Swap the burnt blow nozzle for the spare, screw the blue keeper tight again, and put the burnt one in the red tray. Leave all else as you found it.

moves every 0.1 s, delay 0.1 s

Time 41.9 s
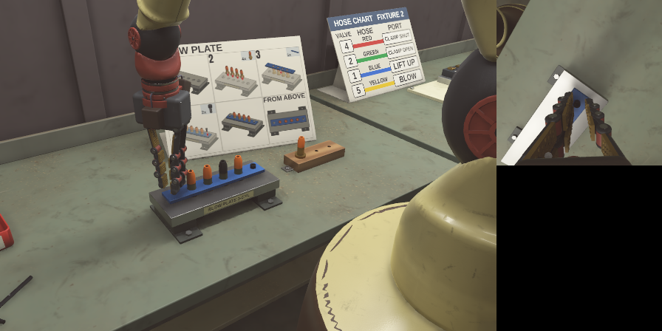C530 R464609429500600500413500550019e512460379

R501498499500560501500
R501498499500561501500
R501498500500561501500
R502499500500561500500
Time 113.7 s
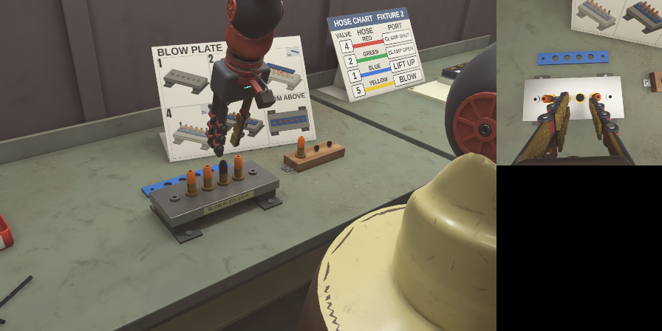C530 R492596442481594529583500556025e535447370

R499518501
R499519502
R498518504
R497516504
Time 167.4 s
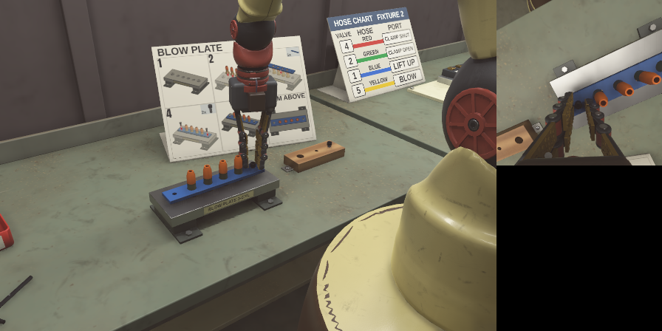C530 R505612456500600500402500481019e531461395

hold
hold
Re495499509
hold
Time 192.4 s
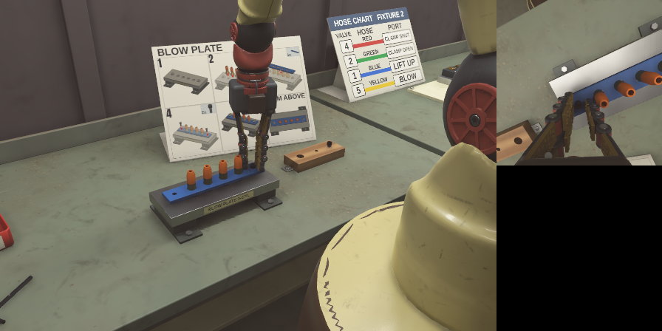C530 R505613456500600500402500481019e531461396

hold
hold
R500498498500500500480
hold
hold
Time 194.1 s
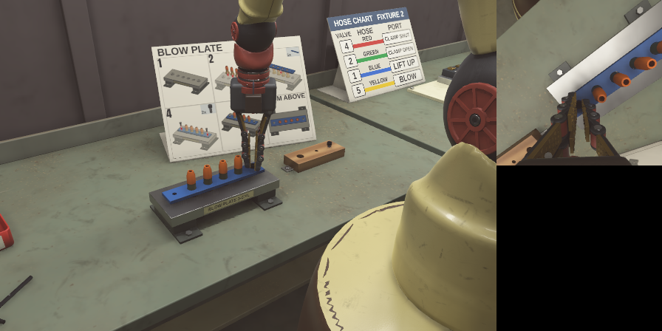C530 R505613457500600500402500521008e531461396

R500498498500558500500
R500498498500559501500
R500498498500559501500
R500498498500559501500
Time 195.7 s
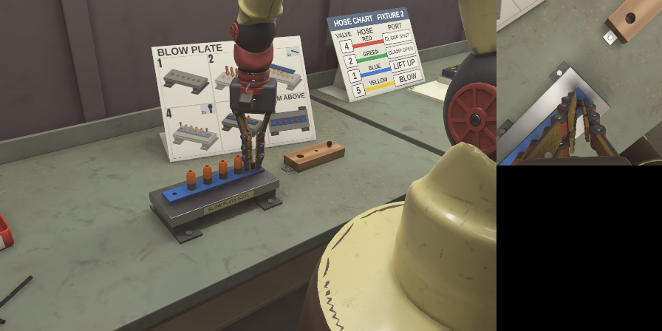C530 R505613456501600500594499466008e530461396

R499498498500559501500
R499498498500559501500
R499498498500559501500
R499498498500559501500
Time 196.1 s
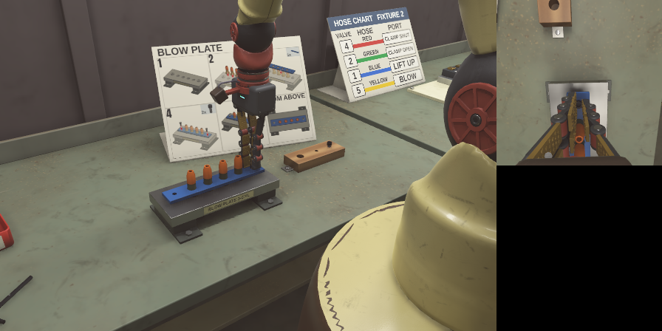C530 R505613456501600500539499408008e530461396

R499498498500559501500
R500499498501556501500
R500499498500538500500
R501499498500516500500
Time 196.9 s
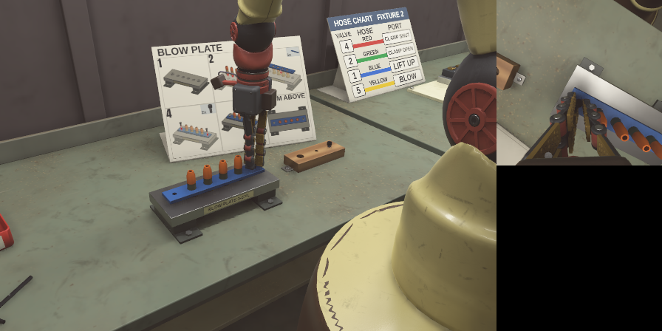C530 R505613457500600500459500409010e531461396

hold
hold
hold
hold
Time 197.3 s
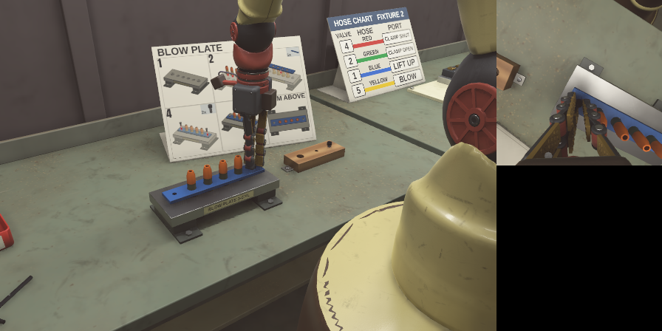C530 R505613456500600500458500409014e530461396

hold
hold
hold
hold
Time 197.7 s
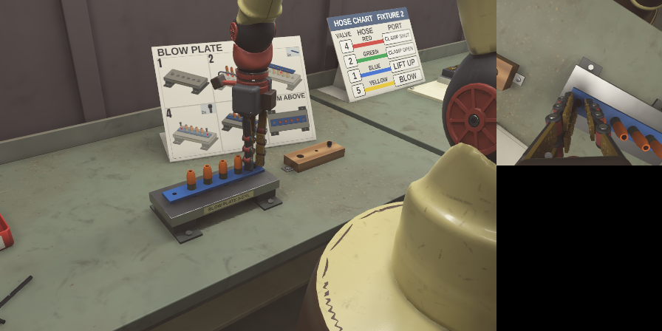C530 R505613456500600500458500409019e531461396

R502490498
R502480498
R502471499
R502470499
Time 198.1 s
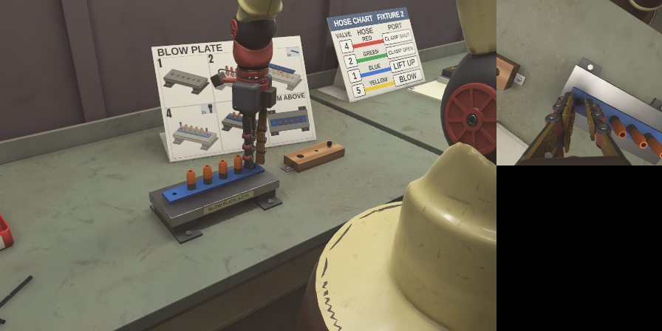C530 R505608456500600500458500409020e532457393

R503473502501498500500
R507476507504495501500
R516481516511490503500
R525487524518485505500
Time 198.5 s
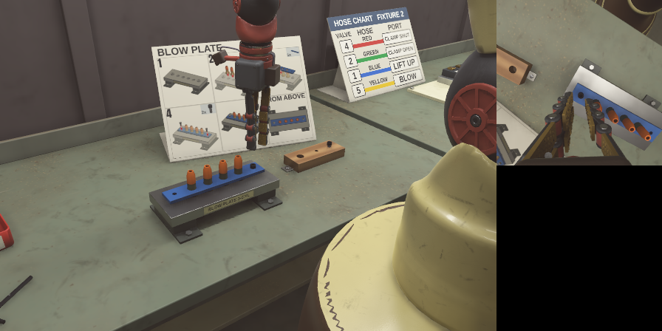C530 R507598458499600504462503408020e536451388

R534492532523479503500
R539495538525475499500
R541499540519471493500
R542503540511469488500
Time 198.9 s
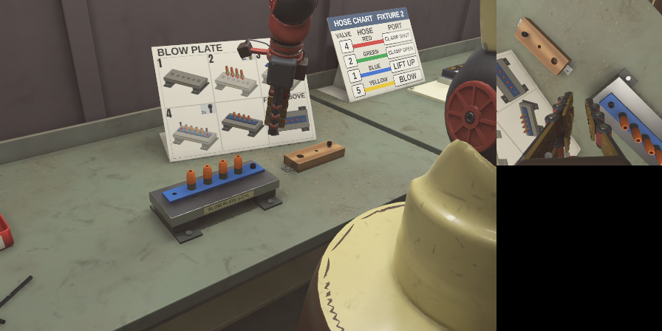C530 R521596472491594533491532406020e545450386

R542506541506469485500
R543508540503469484500
R543509537495470485500
R542510535487472486500
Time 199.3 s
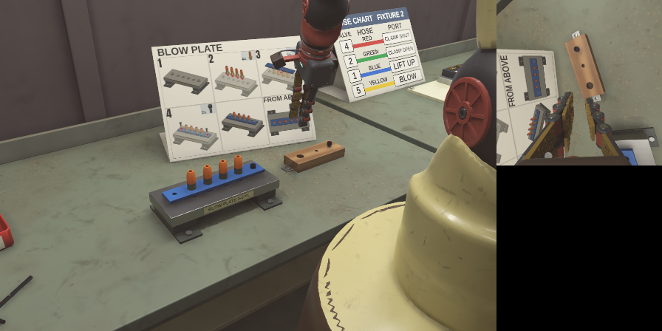C530 R538599488495594534538534414020e552456397

R536511531480477489500
R529513525478483492500
R521511518483488496500
R515508511490492498500
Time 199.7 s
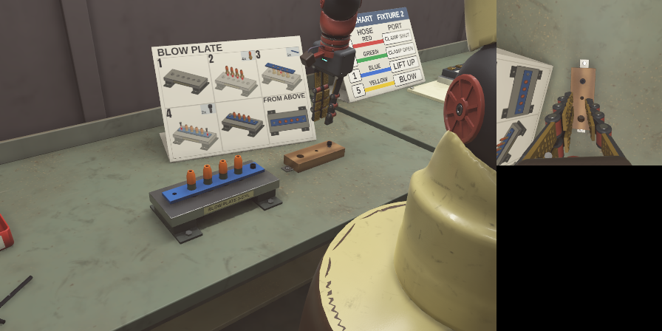C530 R552605500499600506566505425020e556471415

R509505505496496499500
R505502502499498499500
R502501500
R501500500
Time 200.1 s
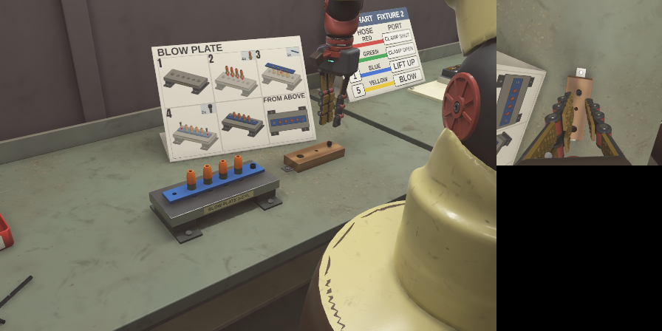C530 R556607503500600499570499429020e558475418

hold
hold
R501505498501500500503
R501513498
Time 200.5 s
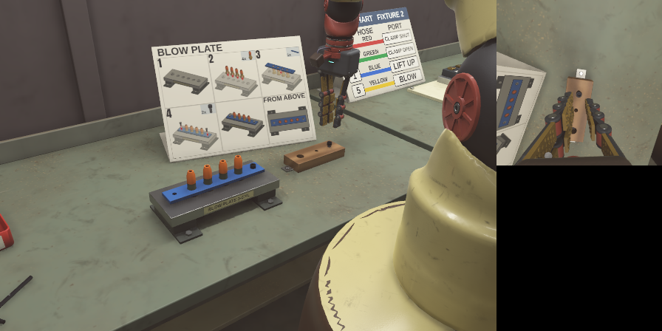C530 R556608503500600499570499429020e558475418

R500522497
R500524499
R500521499
R501515498
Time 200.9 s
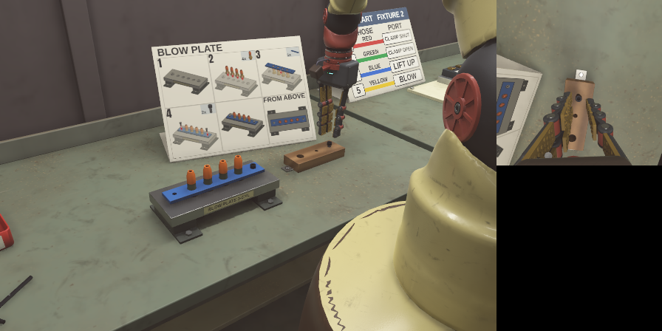C530 R556617503500600500570499429023e557481422

R500508498
R500505498
hold
hold
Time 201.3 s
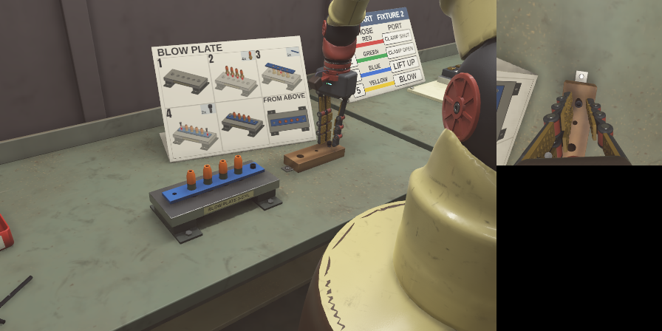C530 R556621503500600500570500429023e557483422

hold
hold
R501498498500500500477
hold
hold
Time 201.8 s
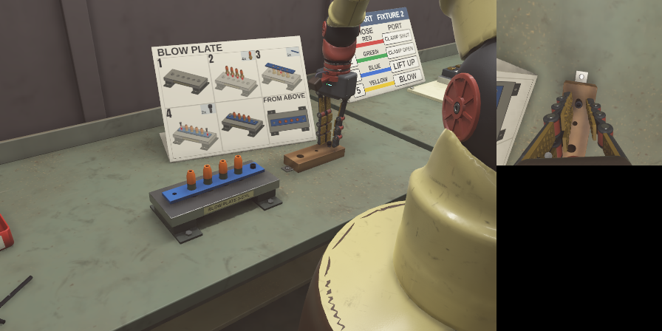C530 R556622503500600500570500429023e557483422

R500498499
hold
hold
hold
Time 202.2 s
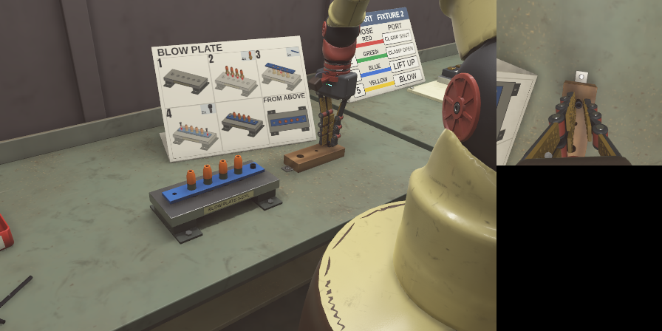C530 R556622503500600500570500429011e557483422

hold
hold
hold
hold
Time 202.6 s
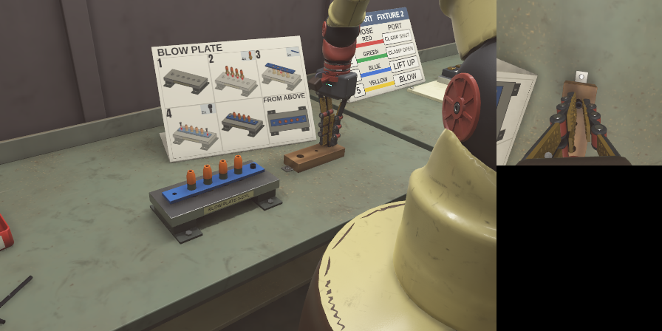C530 R556622503500600500570500429010e557483422

hold
R500491498
R500483498
R498475496501497500500
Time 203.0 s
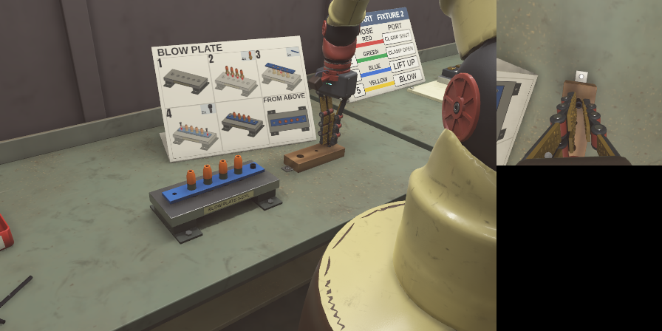C530 R556619503500600500570500429010e557481421

R494473493503493500500
R484469486507488500500
R475469478511483500500
R466470470517478500500
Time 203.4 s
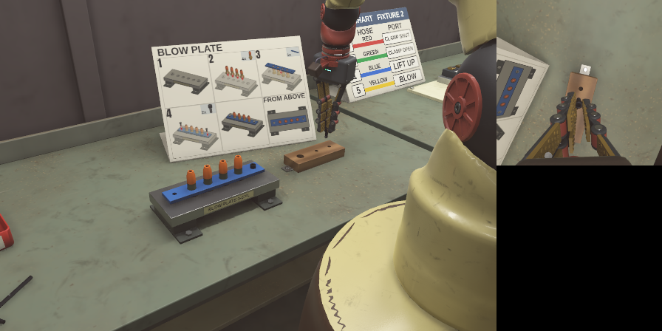C530 R550608498500600510580506441010e555469412

R461472466520474500500
R458475463519470498500
R457478464515468496500
R457482464509467494500
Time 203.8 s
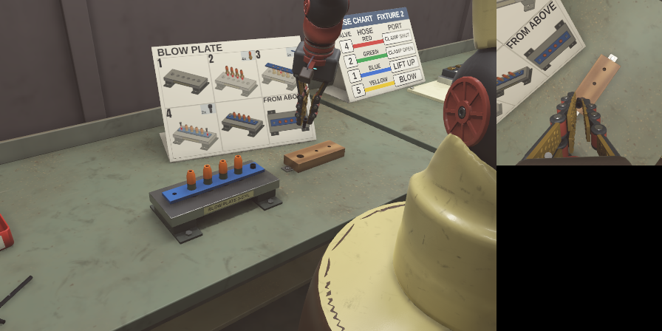C530 R533598484495594534597513480010e548454393

R457484463504466492500
R456487461501464490500
R455487460501463490500
R455488460502463491500
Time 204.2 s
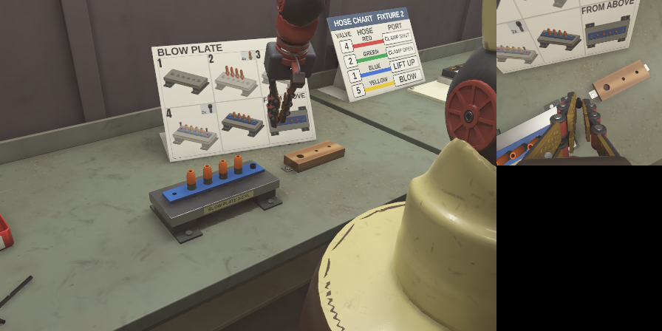C530 R515593470490593535595499530010e543448381

R455489460502463491500
R455492460502464491500
R454493460501464491500
R454496460497465490500
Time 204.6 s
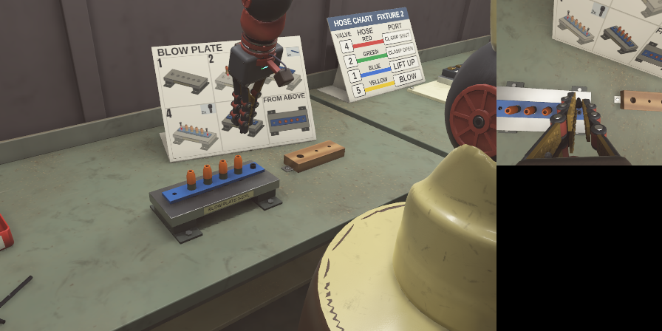C530 R496590455485594532568486572010e537444373

R455497460492467489500
R455501460487469487500
R457504461485472487500
R462507465486477488500
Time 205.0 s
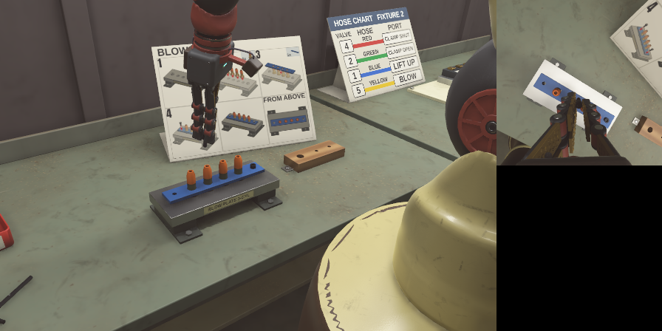C530 R477590439492599512528491596010e526445373

R468509470489482491500
R478511478493488495500
R485511485496492498500
R493509491498495499500
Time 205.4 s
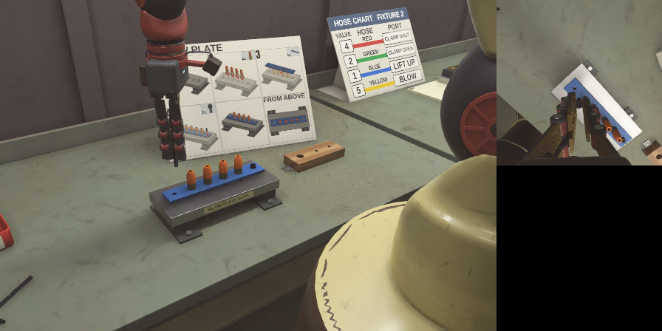C530 R467595430500600500508500600010e517450375

R497506496
hold
R500500499500500501500
hold
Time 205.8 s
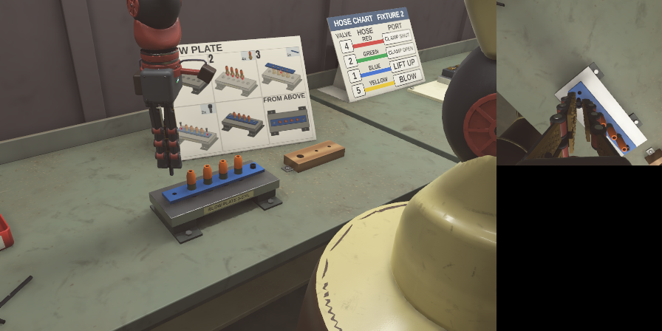C530 R465597429500600500506500600010e515451376

hold
R501498500
hold
R501499501
R502499501
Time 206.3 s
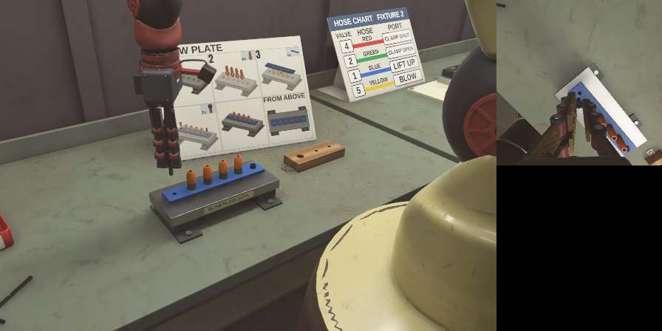C530 R465597429500600500506500600010e515452376

hold
R501498500
hold
hold
R501505499
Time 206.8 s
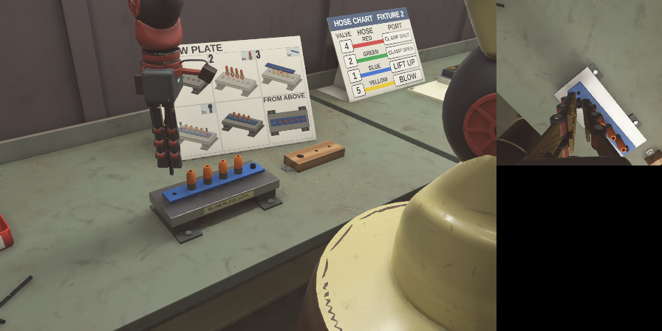C530 R466597430500600500506500600010e515452376

R502513500
R502519500
R502518500
R502515499
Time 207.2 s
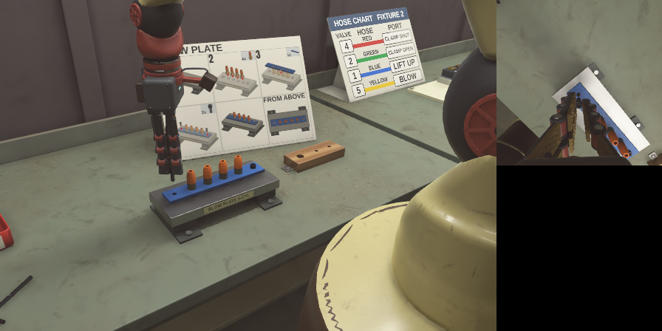C530 R466603430500600500506500600010e513455379

R502510499
R501507499
R501506499
R500505500
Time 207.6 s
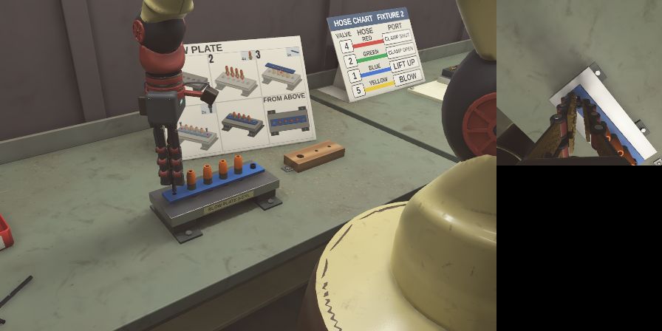C530 R466608430500600500506500600010e512458380

R500503500
R501501500
hold
R501498499
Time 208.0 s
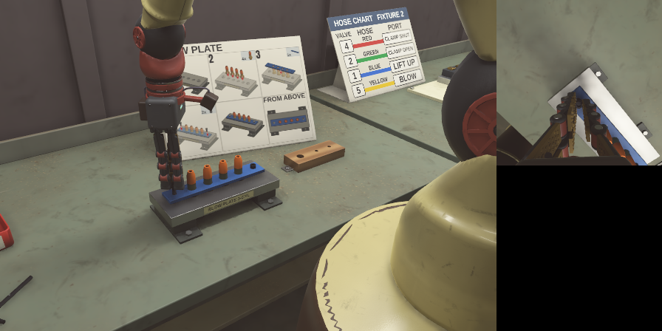C530 R466610430500600500506500600010e511458381

hold
hold
hold
hold
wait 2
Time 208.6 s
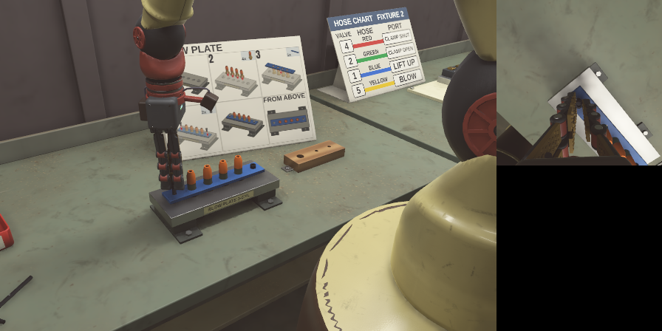C530 R466609430500600500506500600010e511458381

R501499499
R501500499
R502503499
R501505499
hold
R501500499
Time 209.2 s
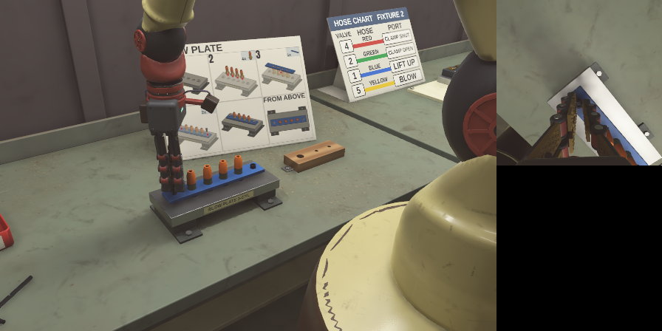C530 R466611430500600500506500600010e510459382

R502499499
hold
hold
R500501499
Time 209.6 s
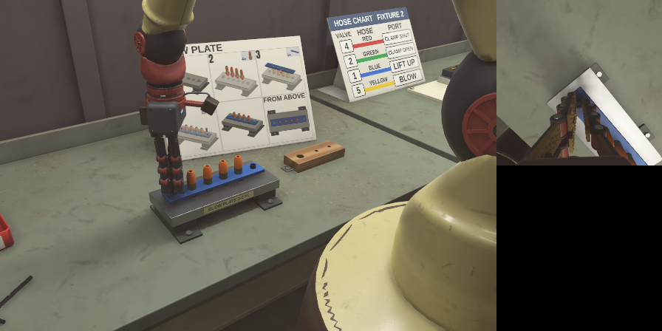C530 R466611430499600500506500600010e511459382

R500503499500503500500
R500502499500522500500
R500502499500544500500
R500502499500556500500
